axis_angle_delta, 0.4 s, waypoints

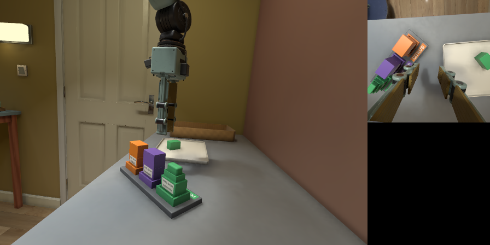R 799 68 147, -2 -1 -100, 87 50 -2, 51. Base. Camera 441 -385 252, 69 71 -15, 72 -69 8

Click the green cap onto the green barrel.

position: 9.9 8.4 -1.4; rotation: 0.03 -0.03 1.00 28.3
base: 0.0 0.0 0.0
